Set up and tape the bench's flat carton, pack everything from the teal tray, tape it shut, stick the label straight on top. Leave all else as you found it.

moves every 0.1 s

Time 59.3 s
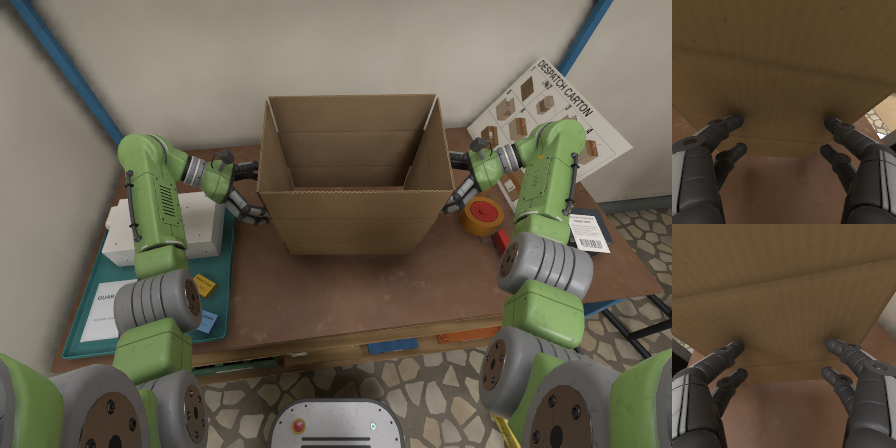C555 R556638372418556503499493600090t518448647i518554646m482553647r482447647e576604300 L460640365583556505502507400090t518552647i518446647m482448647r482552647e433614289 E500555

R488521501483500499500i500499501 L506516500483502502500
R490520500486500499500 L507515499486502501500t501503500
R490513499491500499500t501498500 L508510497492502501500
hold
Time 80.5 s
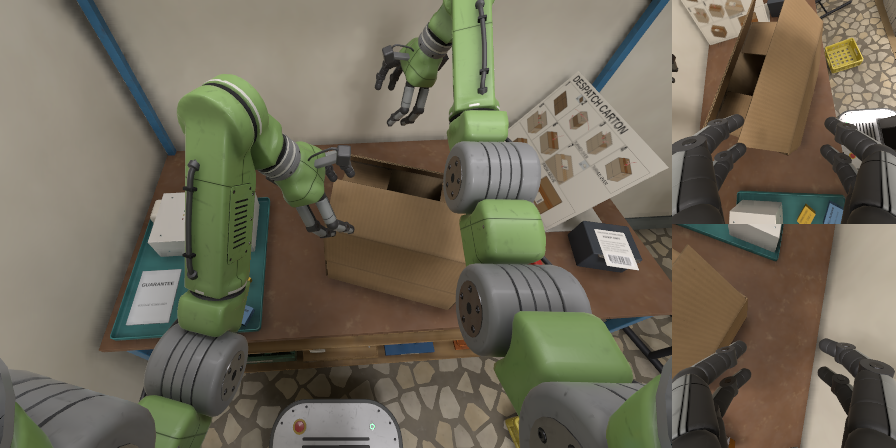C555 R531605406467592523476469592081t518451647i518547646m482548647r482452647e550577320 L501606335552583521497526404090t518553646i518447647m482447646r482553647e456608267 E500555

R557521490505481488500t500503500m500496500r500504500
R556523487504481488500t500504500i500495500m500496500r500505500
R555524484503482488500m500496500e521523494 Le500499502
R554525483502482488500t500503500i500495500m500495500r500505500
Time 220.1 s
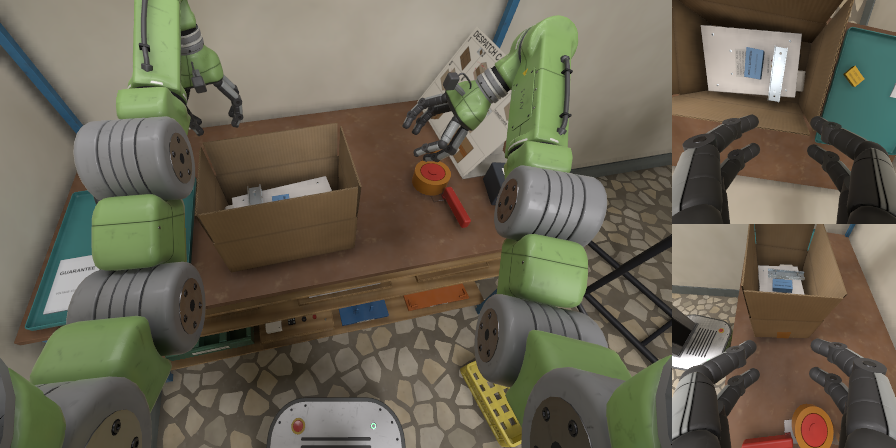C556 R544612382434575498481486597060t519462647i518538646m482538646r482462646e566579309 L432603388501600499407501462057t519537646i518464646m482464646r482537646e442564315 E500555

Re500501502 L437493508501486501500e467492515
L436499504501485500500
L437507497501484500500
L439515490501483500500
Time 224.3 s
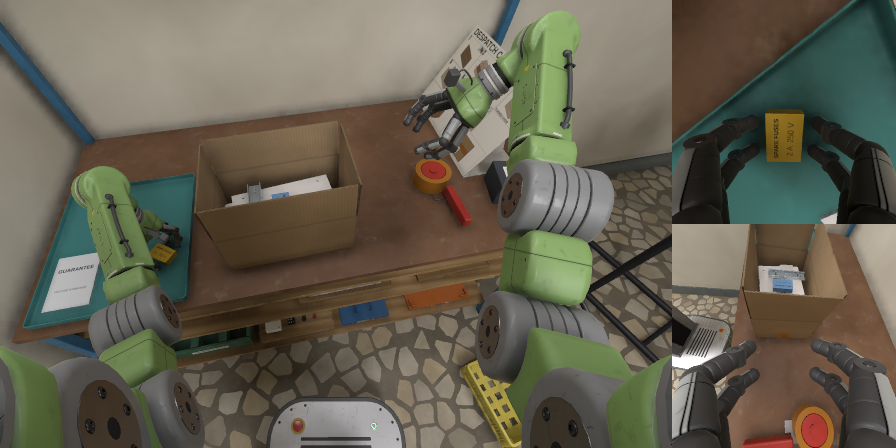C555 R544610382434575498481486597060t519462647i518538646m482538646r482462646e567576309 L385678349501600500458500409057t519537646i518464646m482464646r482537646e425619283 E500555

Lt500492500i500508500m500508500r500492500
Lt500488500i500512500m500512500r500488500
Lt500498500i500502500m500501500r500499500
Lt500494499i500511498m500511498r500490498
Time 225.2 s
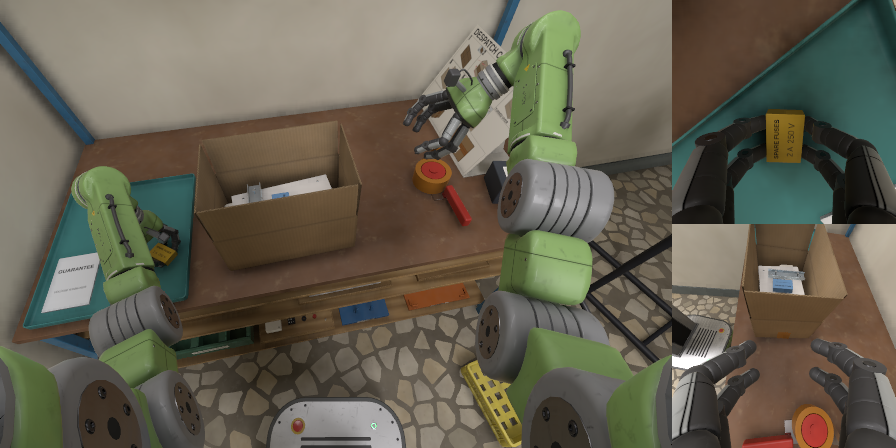C555 R544610382434575498481486597060t519462647i518538646m482538646r482462646e567576309 L385678349500600500457500409034t519525646i518476646m482475645r482525645e425619283 E500555

Li500530487
Lm500530488r500469488
hold
L501497499
L501486499
L500473500
L499461506500502500500
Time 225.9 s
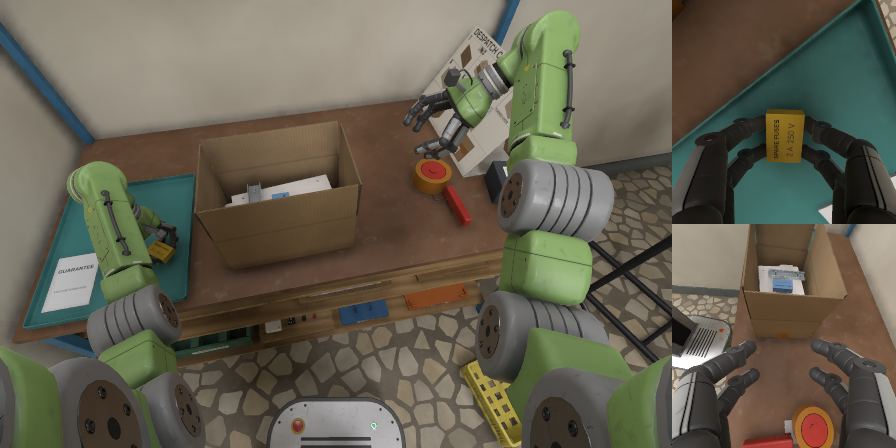C555 R544610382434575498481486597060t519462647i518538646m482538646r482462646e567576309 L385673349500600500457500409034t519525646i518476646m482475645r482525646e425617283 E500555

L499454513500503500500
L498448522500505500500t500480493i500529488m500529488r500470488
L498444528500507500500
L503442531500508499500e491458531
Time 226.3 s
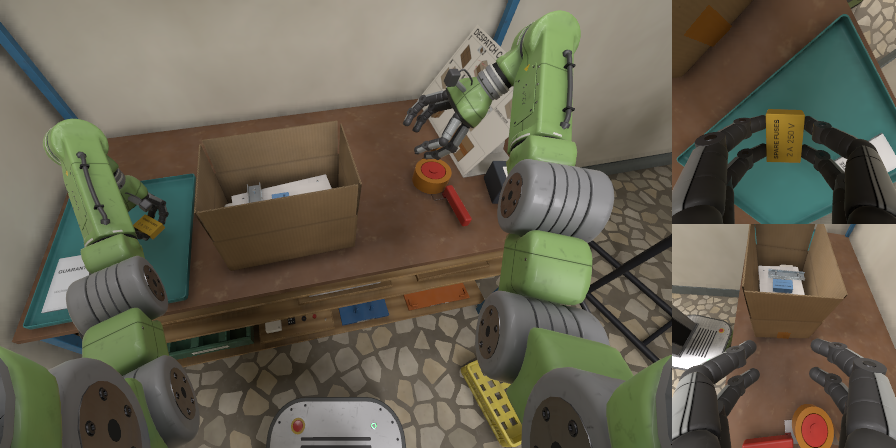C555 R544610382434575498481486597060t519462647i518538646m482538646r482462646e567576309 L384653358500600500451500413034t519525646i518476646m482475645r482525645e422604291 E500555

L510441531499509499500e495457532
L518443530499511500500
L524445528500512500500
L531448527501512500500
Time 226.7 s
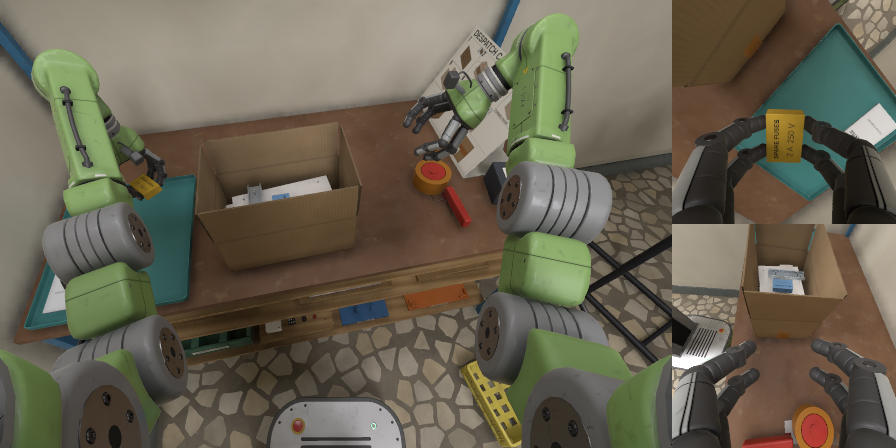C555 R544611382434575498481486597060t519462647i518538646m482538646r482462646e567577309 L389634369501600499441500419034t519525646i518476646m482475645r482525645e422588303 E500555

L536449526501513499500
L542454524500514499500
L547459522500515500500
L553465518500515500500
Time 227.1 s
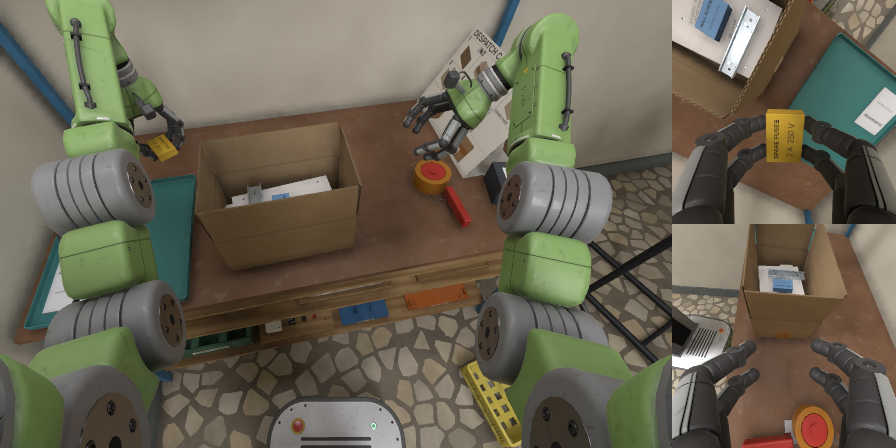C555 R544611382434575498481486597060t519462647i518538646m482538646r482462646e567577309 L404614380501600499427500432034t519525646i518476646m482475645r482525645e429571310 E500555

L558471515500515500500
L561479510500515500500e530485509
L563485507501515500500e531493507
L565492503501514500500e532499504
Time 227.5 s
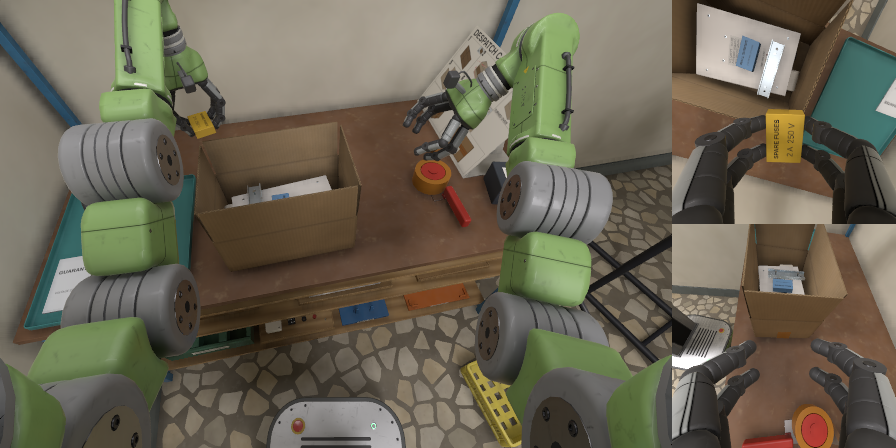C556 R544611382434575498481486597060t519462647i518538646m482538646r482462646e566577309 L431603386500600499412500452034t519525646i518476646m482475645r482525645e441564313 E500555

L565498500501513500500e533501501
L565506496500512500500e533506499
L564511493500511500500
L562518489500510499500
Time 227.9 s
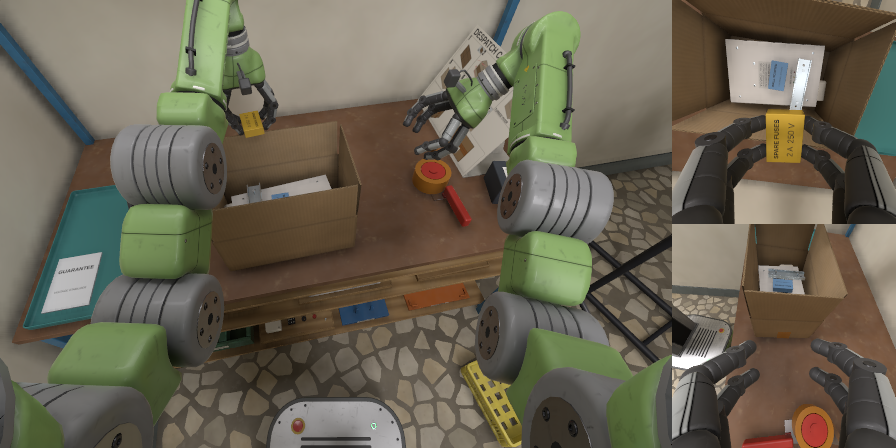C555 R544610382434575498481486597060t519462647i518538646m482538646r482462646e566576309 L455603386499600500406499466034t519525646i518476646m482475645r482525645e454565312 E500555

L558524486501509499500
L548533486500507500500
L536539488500505500500
L520548493
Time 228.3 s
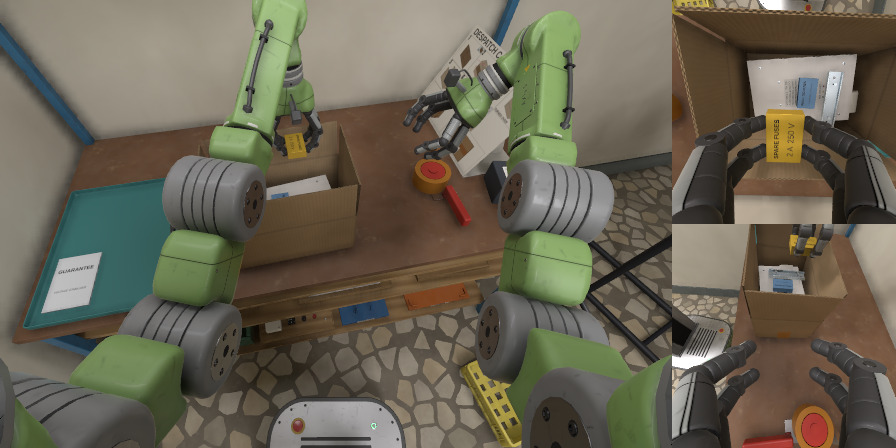C555 R544610382434575498481486597060t519462647i518538646m482538646r482462646e566576309 L477614382499600500403499477034t519525646i518476646m482475645r482525645e464576308 E500555

L507554496500501499500
L500558498
L498558499
L498554499
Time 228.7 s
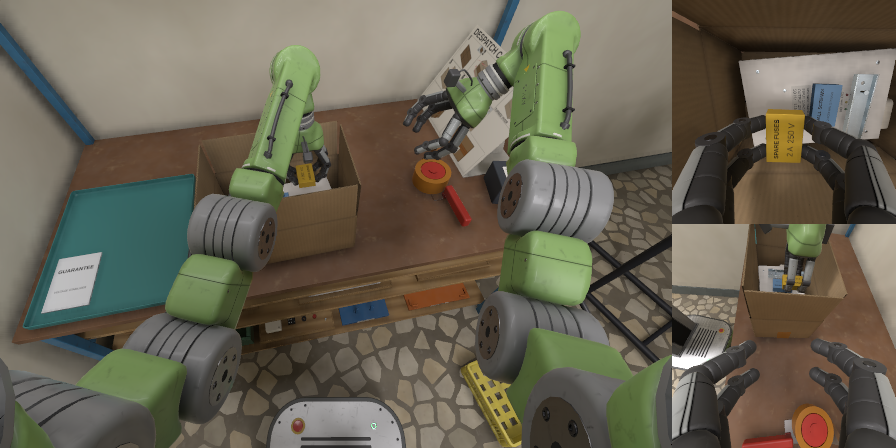C556 R544610382434575498481486597060t519462647i518538646m482538646r482462646e566576309 L481637381500600500402499479034t519525646i518476646m482475645r482525645e464592307 E500555

L498547499
L499535498
L499525499
L499513499
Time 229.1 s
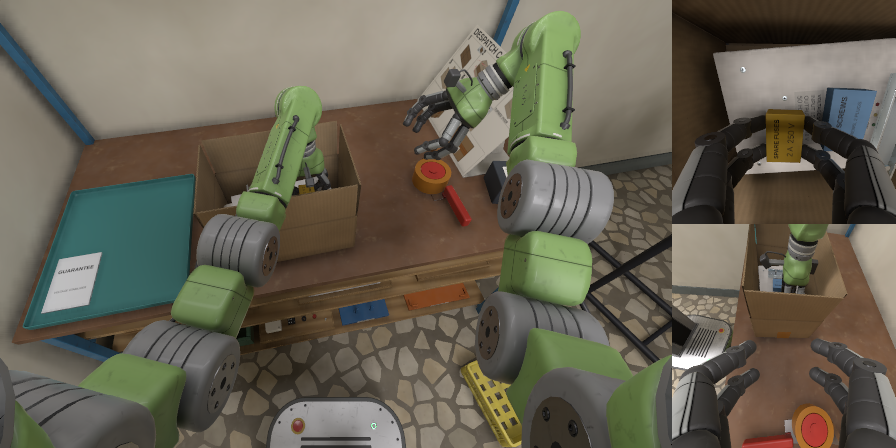C555 R544610382434575498481486597060t519462647i518538646m482538646r482462646e566576309 L481656381500600500402500479034t519525646i518476646m482475645r482525645e464600305 E500555

hold
hold
hold
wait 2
L498499498
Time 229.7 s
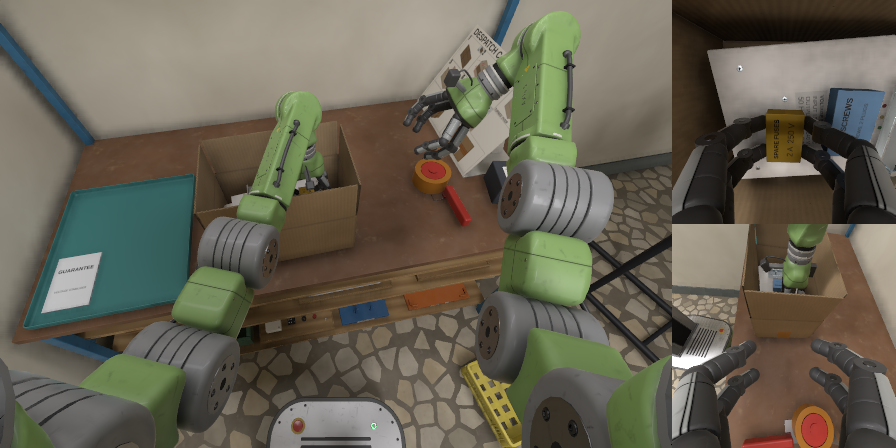C555 R544610382434575498481486597060t519462647i518538646m482538646r482462646e566576309 L480657381500600500402500479034t519525646i518476646m482475645r482525645e464601305 E500555

hold
Le501507504
hold
hold
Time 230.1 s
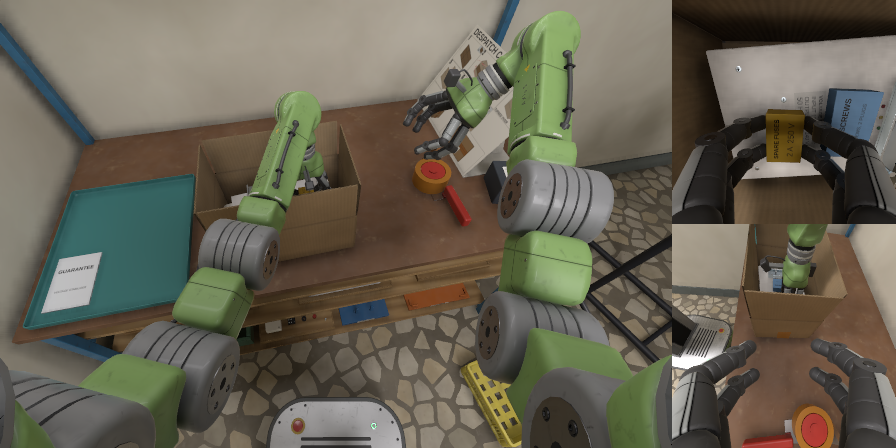C555 R544610382434575498481486597060t519462647i518538646m482538646r482462646e566576309 L480657381500600500402500479034t519525646i518476646m482475645r482525645e464602305 E500555

L499498499t500485495i500522492m500522492r500477492
Lt500495499i500508498m500508498r500492498
L499498500t500501500i500499500m500499500r500501500
L499498500
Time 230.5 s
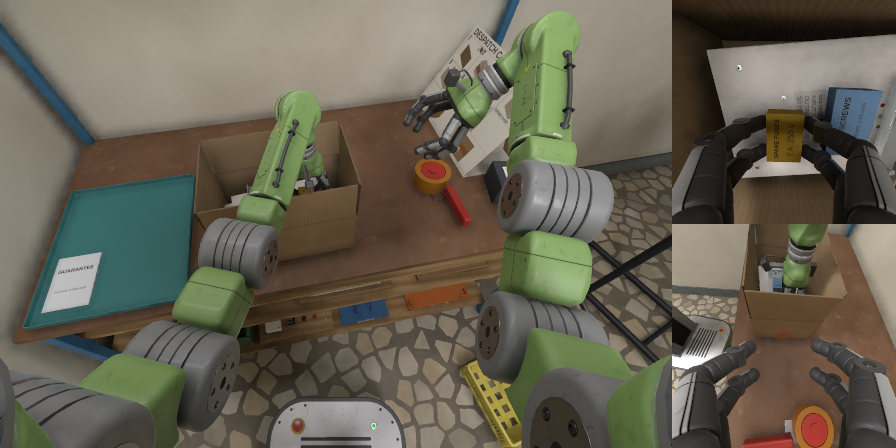C555 R544610382434575498481486597060t519462647i518538646m482538646r482462646e566576309 L480657381500600500402500479037t519527646i518474646m482474646r482527646e464602305 E500555

hold
L499496499
L499486499t500503500i500497500m500497500r500503500
L499473498t500507500i500492500m500492500r500507500
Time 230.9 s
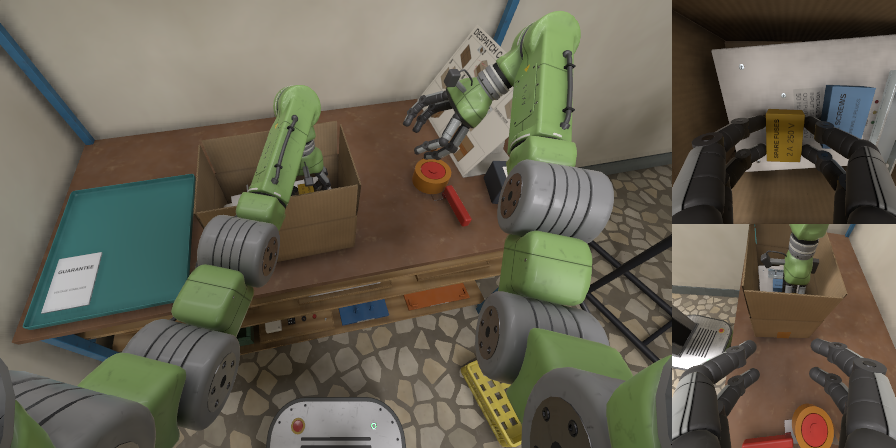C556 R544610382434575498481486597060t519462647i518538646m482538646r482462646e566576309 L480655381500600500402500479039t519528646i518473646m482473646r482528646e464601306 E500555

L499457498t500508500i500491500r500507500e501481505
L499445498t500504501i500495501m500495501e502473509
L500437499r500502501
L498435499
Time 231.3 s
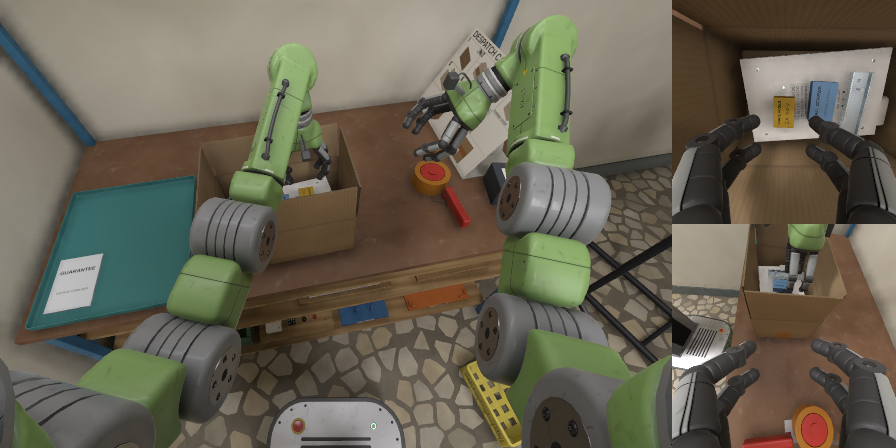C555 R544612382434575498481486597060t519462647i518538646m482538646r482462646e566577309 L480633381500600501402500479053t519535647i518465647m482465647r482535646e464592307 E500555

L490443496
L479453494t500501500i500499500m500499500r500501500
L461471490
L445486487t500502500i500497500m500498500r500502500
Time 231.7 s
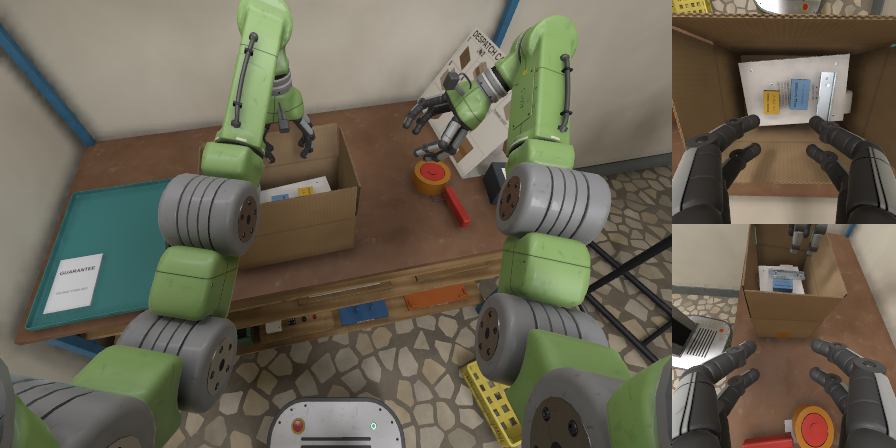C555 R544612382434575498481486597060t519462647i518538646m482538646r482462646e566577309 L472617380500600501402500479054t519535647i518465647m482465647r482535647e460579306 E500555

L436497485498499500500t500502500m500498500r500502500
L434501485t500502500m500498500r500502500
L434503487499500500500t500502500i500498500m500497500r500502500
L434504488t500502500i500498500r500503500
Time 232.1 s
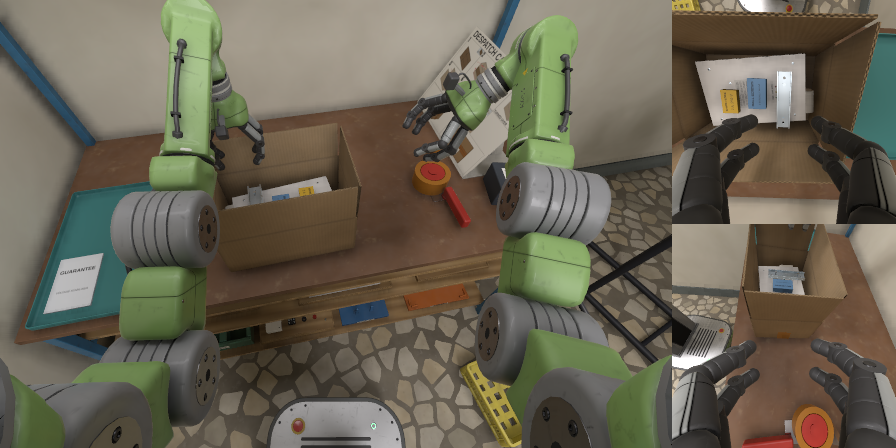C555 R544612382434575498481486597060t519462647i518538646m482538646r482462646e566577309 L443617374501600500402501478059t519538647i518463647m482462647r482537647e448580301 E500555

L434504488499500500500t500503500i500497500m500497500r500503500
L435506488
L435508487t500503500i500497500m500497500r500503500
L436508486i500497500
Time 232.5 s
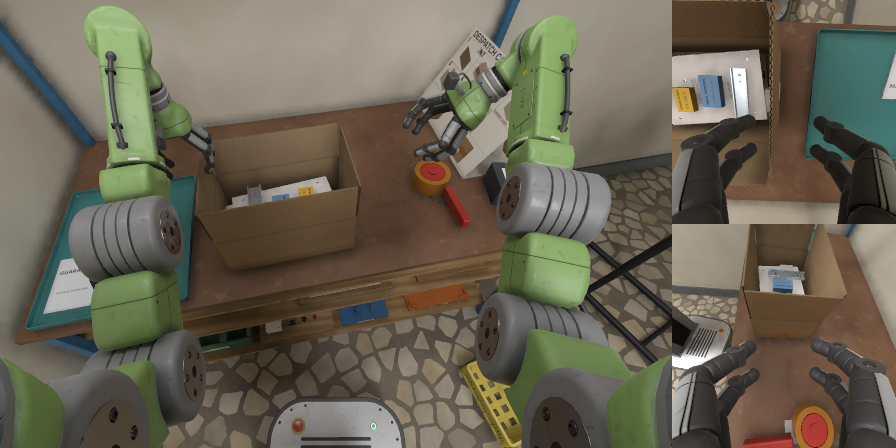C555 R544612382434575498481486597060t519462647i518538646m482538646r482462646e566577309 L416620369501600499402501478065t519541647i518460647m482460647r482540647e436582299 E500555

L437509485t500503500i500497500m500497500r500503500
Re500501502 L437510485500500500500i500497500m500498500e471505498
L437512483t500503500i500498500m500499500r500503500e470505498
L437512482t500504500i500498500m500499500r500504500e470505496
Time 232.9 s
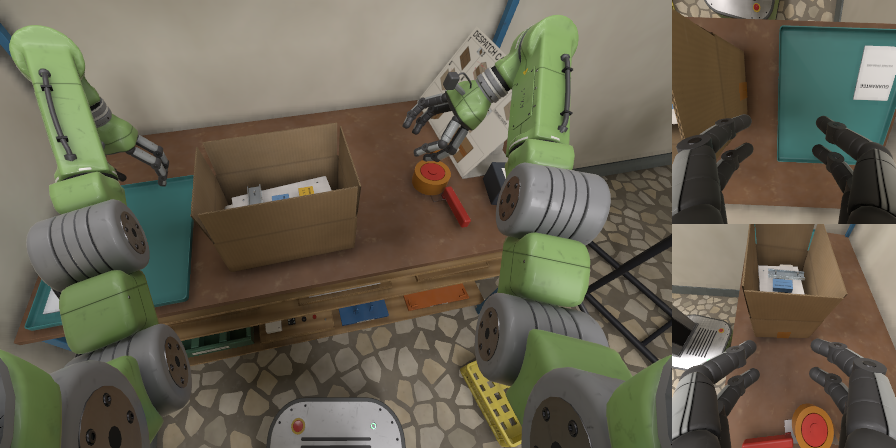C555 R544611382434575498481486597060t519462647i518538646m482538646r482462646e566577309 L391624363502600499402502478073t519544647i518455647m482455647r482543647e424583298 E500555

L439514480r500504500
L440514479m500498500r500503500
L442516478501500501500t500503500i500497500m500497500r500503500
L443517476r500503500
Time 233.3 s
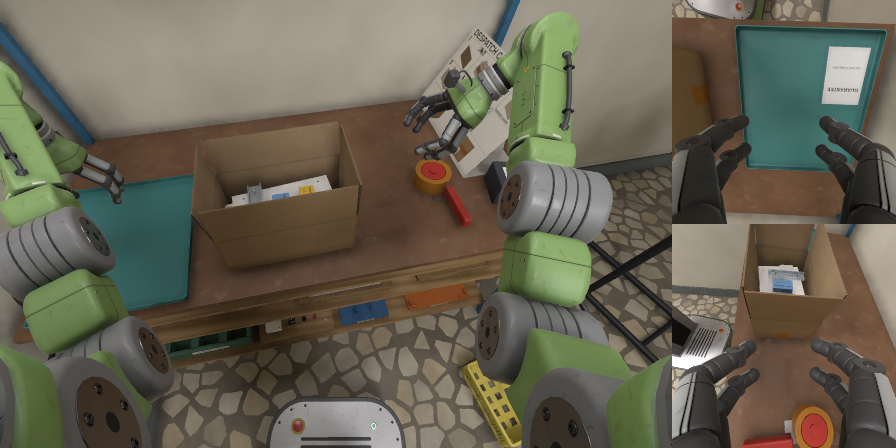C555 R544610382434575498481486597060t519462647i518538646m482538646r482462646e567577309 L366630355502600499402502479079t519548647i518452647m482453647r482547647e411586296 E500555

L445520474t500504500i500496500m500496500r500504500
L446522472i500498500
L449525470501500502500t500504500i500496500m500496500r500504500
L453527468t500502500i500498500m500498500r500502500
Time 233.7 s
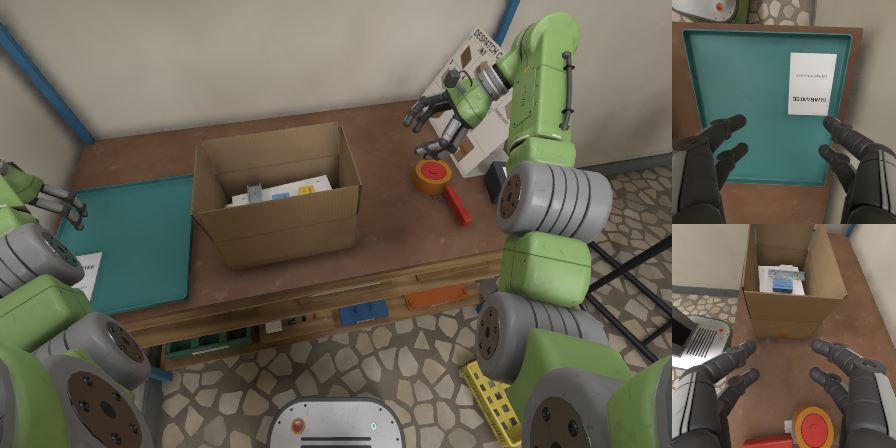C555 R544610382434575498481486597060t519462647i518538646m482538646r482462646e567577309 L344640343502600499402502479087t519552647i518449647m482449647r482551647e400590292 E500555

L461533466501501502500t500504500i500495500m500495500r500505500
L470537468501501502500t500501500i500498500m500498500r500502500
L484536475t500504500i500495500m500495500r500505500
L495529485
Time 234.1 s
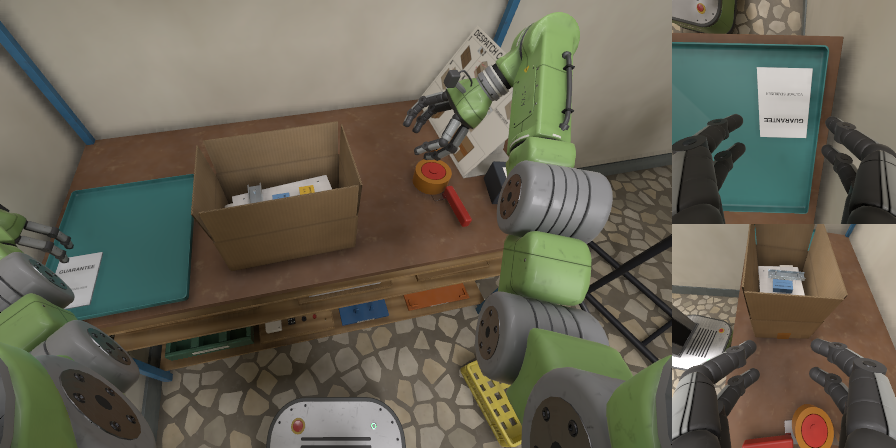C555 R544610382434575498481486597060t519462647i518538646m482538646r482462646e567577309 L334652333501600500402501480092t519554647i518446647m482446647r482554647e394598286 E500555

L501517493500500502500
hold
hold
L502499499
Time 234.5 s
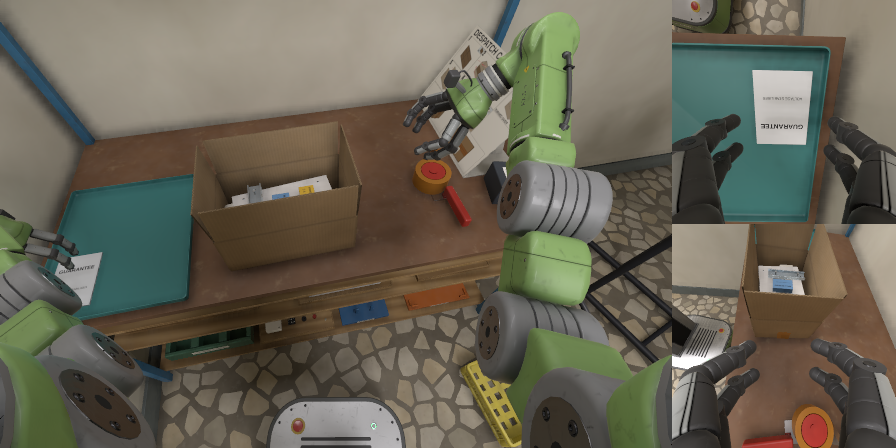C555 R544610382434575498481486597060t519462647i518538646m482538646r482462646e567576309 L333657331500600500402500480098t519557647i518443647m482443647r482557647e395601284 E500555

hold
L501500499
L502506499
L503515499
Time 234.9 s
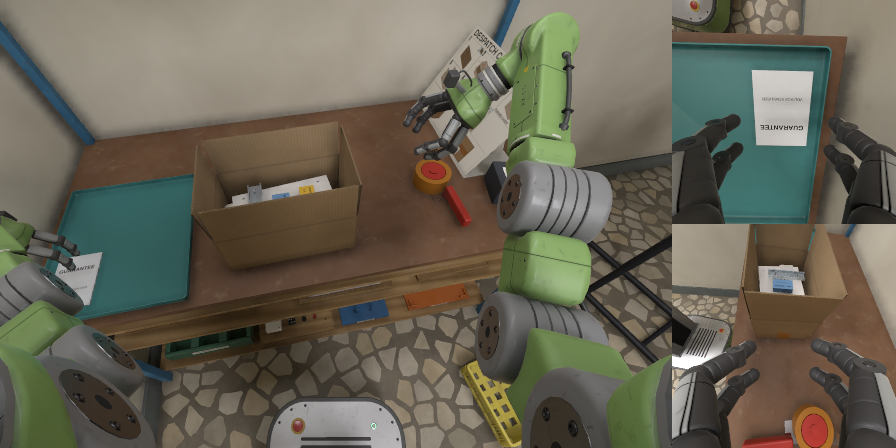C555 R544610382434575498481486597060t519462647i518538646m482538646r482462646e567577309 L333658331500600500402500480098t519557647i518443647m482443647r482557647e395602284 E500555

L503525499
L502529499501500500500
L502529499
L502525498
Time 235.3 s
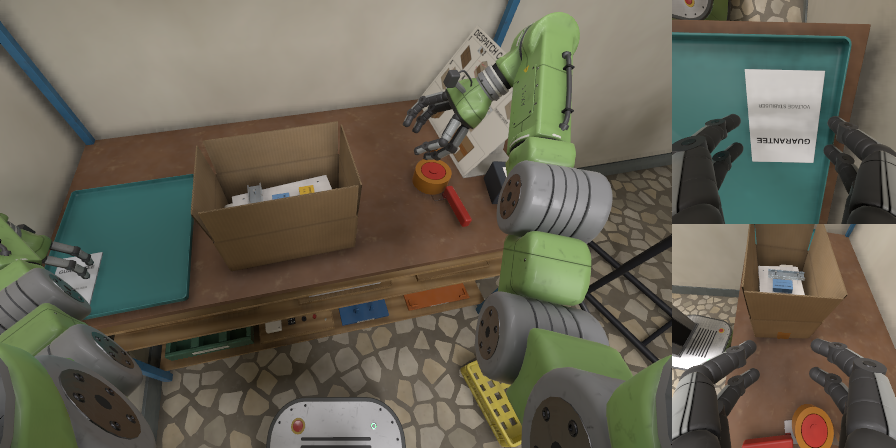C555 R544610382434575498481486597060t519462647i518538646m482538646r482462646e567577309 L334670331501600500402501480098t519557647i518443647m482443647r482557647e395606284 E500555

L502521499
L501518499
L501511499
hold
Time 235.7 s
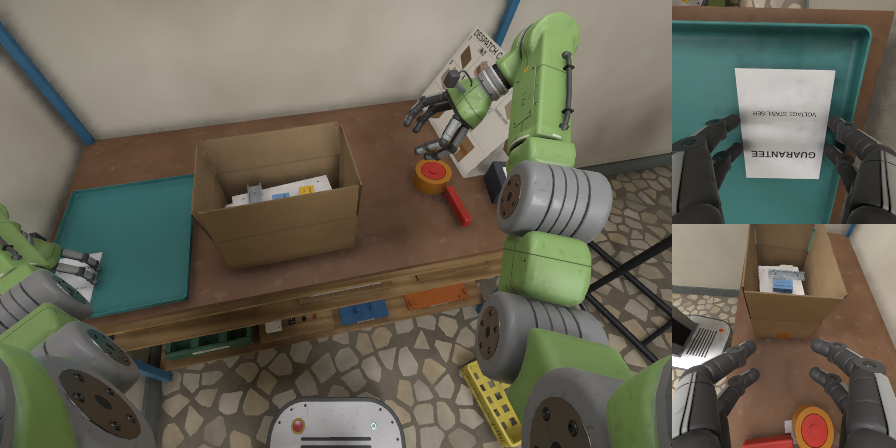C555 R544610382434575498481486597060t519462647i518538646m482538646r482462646e567577309 L334678331500600500402500480098t519557647i518443647m482443647r482557647e395607284 E500555

L501499499
hold
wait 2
L502499500
L503499500
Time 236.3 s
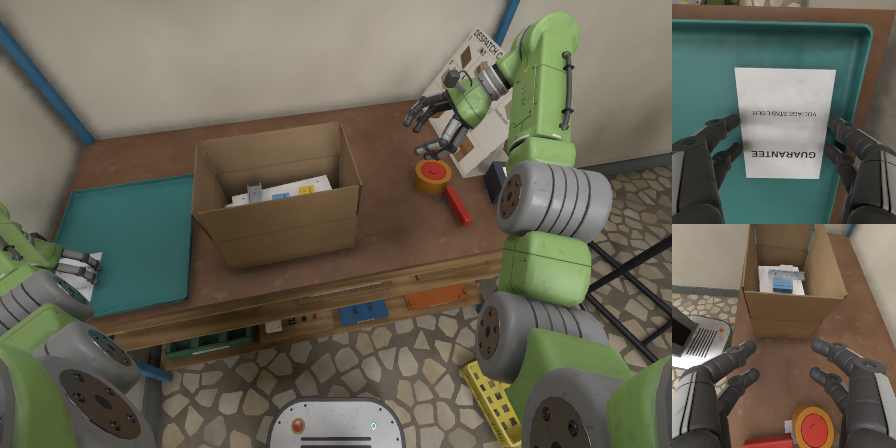C555 R544610382434575498481486597060t519462647i518538646m482538646r482462646e567577309 L334678331500600500402500480098t519557647i518443647m482443647r482557647e396608284 E500555

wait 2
L501498499
hold
L501499499
L501500499
L501502499
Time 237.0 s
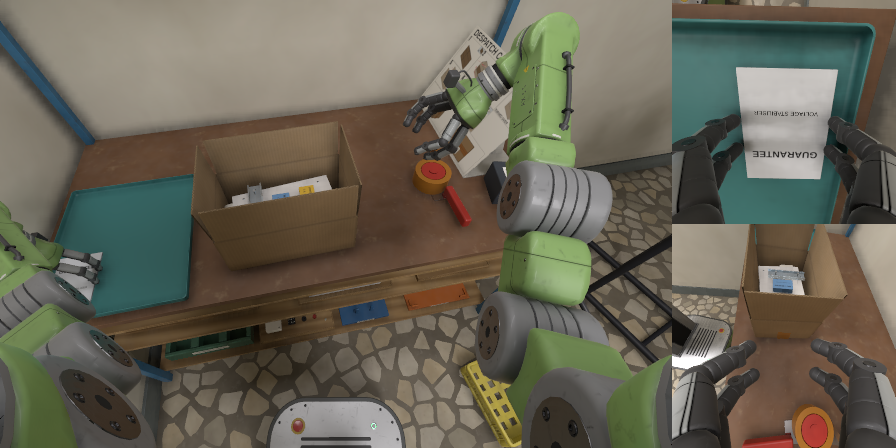C555 R544610382434575498481486597060t519462647i518538646m482538646r482462646e567577309 L335678331500600500402500480098t519557647i518443647m482443647r482557647e396608284 E500555

L501502499
L502503498t500492500i500504500m500505500r500495500
L502503498t500497500i500510500m500510500r500500499
Li500499500m500501500r500499500
L502503499t500494501i500505501m500505501r500494501
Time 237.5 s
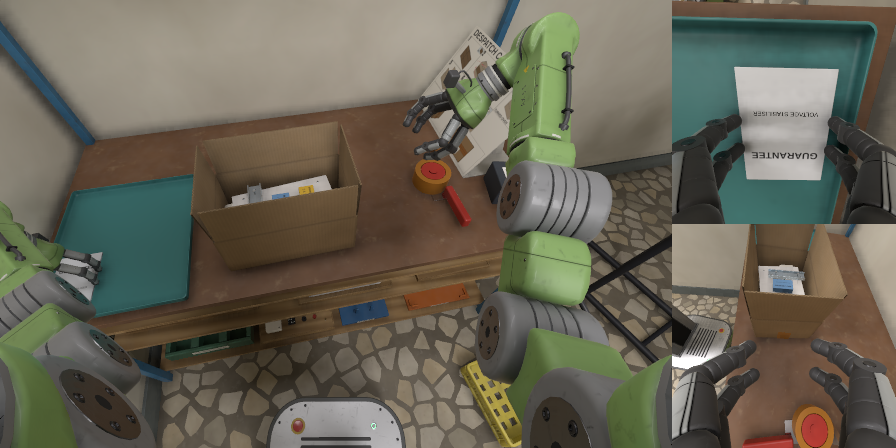C555 R544610382434575498481486597060t519462647i518538646m482538646r482462646e567577309 L334678331500600500402500480096t519557646i518444647m482445647r482558646e395608284 E500555

Lt500491501i500508501m500508501r500490502
Lr500490501
L502504498
Lt500493500
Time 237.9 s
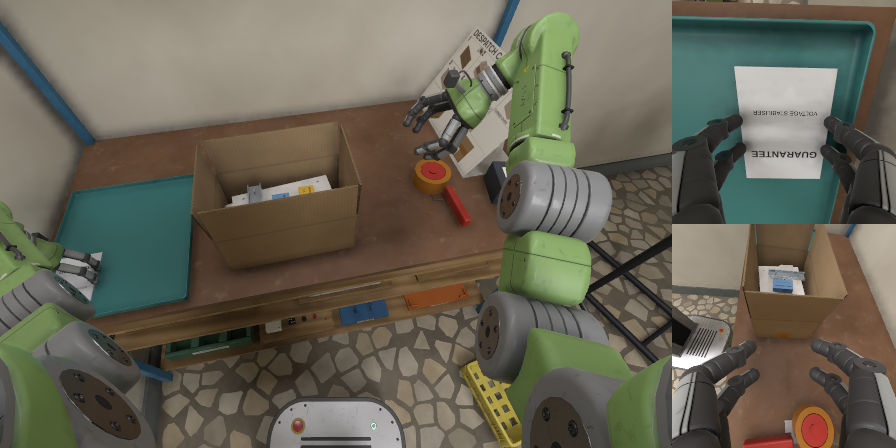C555 R544610382434575498481486597060t519462647i518538646m482538646r482462646e566577310 L334678332499600501402499480089t519551647i518446647m482447647r482552647e395608284 E500555

Lt500494500i500509501m500509501r500492501
Lt500493499i500511500m500510500r500490500
Li500512500m500511500
L502505498t500493500i500512500m500511500r500488500
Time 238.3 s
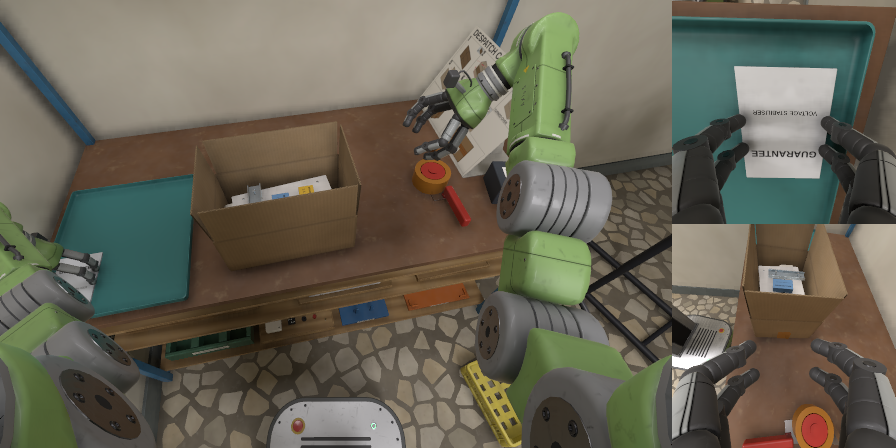C555 R544610382434575498481486597060t519462647i518538646m482538646r482462646e566577310 L334678332500600501402500480083t519549647i518449647m482450647r482551647e395607284 E500555

hold
L502504498
hold
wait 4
L503502498
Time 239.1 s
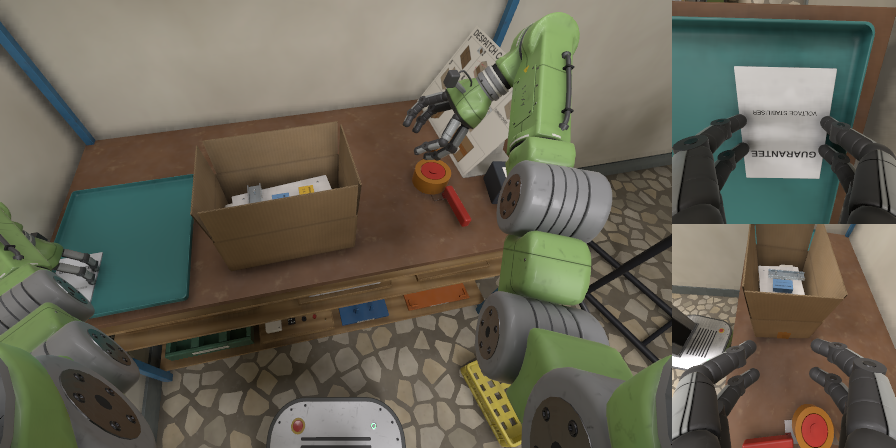C555 R544610382434575498481486597060t519462647i518538646m482538646r482462646e567577310 L334678331500600501402500480082t519548647i518450647m482450647r482550647e395607284 E500555

L503499498
L502494498
L501487499
L501478499
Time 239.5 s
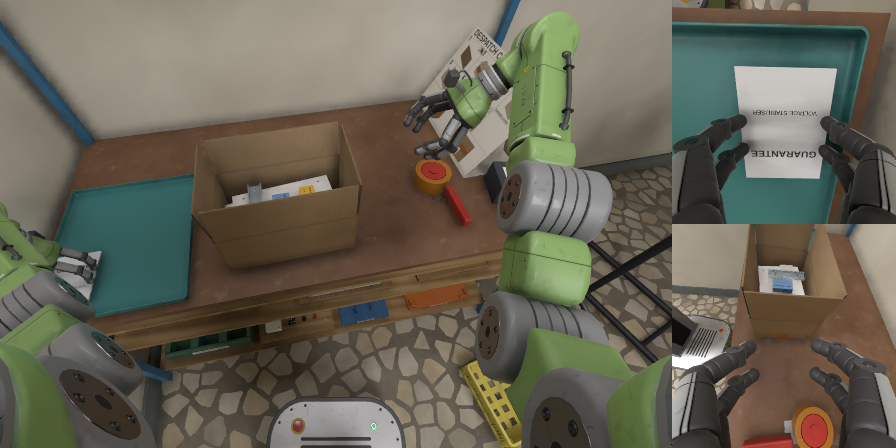C555 R544610382434575498481486597060t519462647i518538646m482538646r482462646e567576309 L335675331500600500402500480082t519548647i518450647m482450647r482550647e396608283 E500555

L501474499
L501481499
L501491499
hold
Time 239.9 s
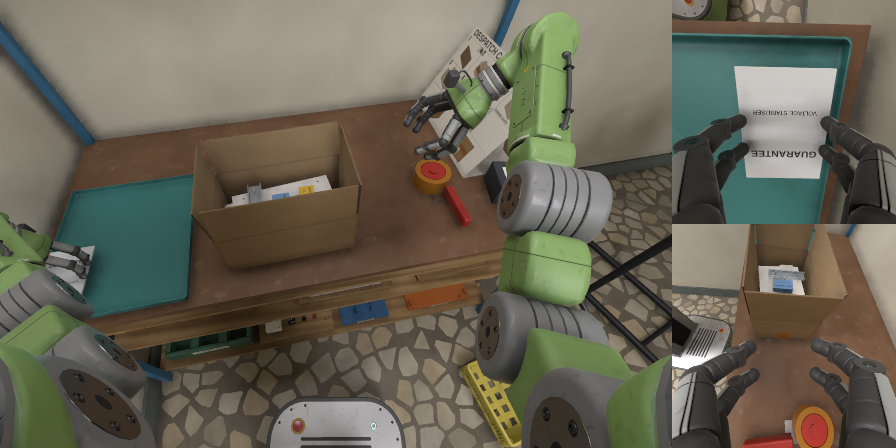C555 R544610382434575498481486597060t519462647i518538646m482538646r482462646e567577309 L335669331500600500402500480082t519548647i518450647m482450647r482551647e396606284 E500555

hold
L500484500
L500467500
L500448500
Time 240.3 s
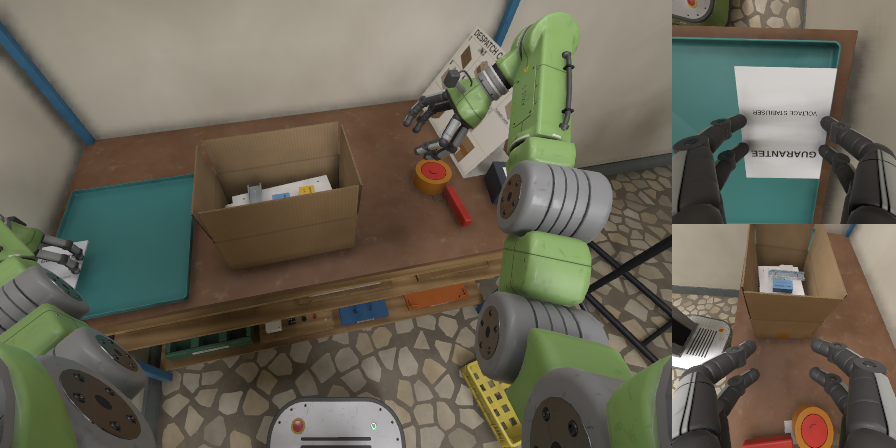C555 R544610382434575498481486597060t519462647i518538646m482538646r482462646e567576309 L334663331500600501402500480082t519548647i518450647m482450647r482551647e396604284 E500555

L501438499
L501431499
L502432501
L506440513
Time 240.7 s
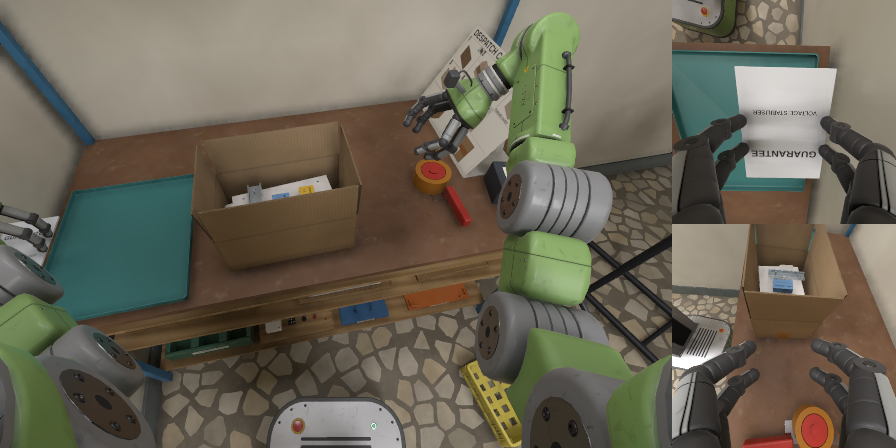C555 R544610382434575498481486597060t519462647i518538646m482538646r482462646e567577309 L334634332499600501402499480082t519548647i518450647m482450647r482551647e395592285 E500555

L512449527
L519460542
L525468551
L536475550
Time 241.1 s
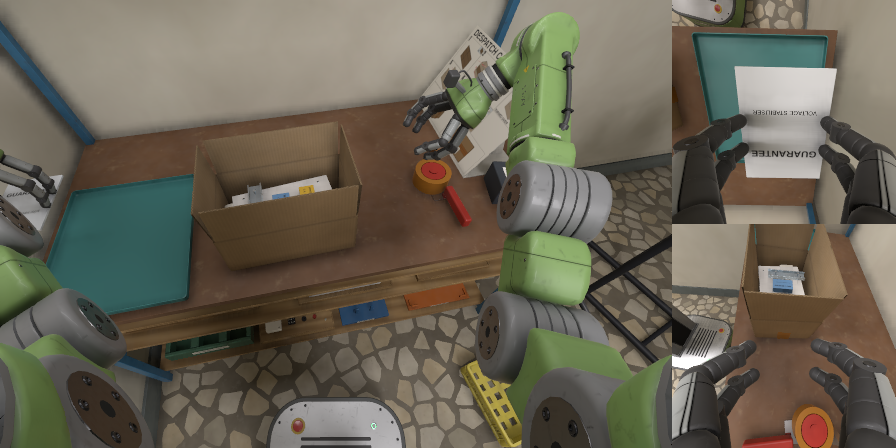C555 R544610382434575498481486597060t519462647i518538646m482538646r482462646e567577309 L341621347500600500402500480082t519548647i518450647m482450647r482551647e395575295 E500555

L546479544
L554482537e527490519
L558484532e529494519
L561487528e530498516
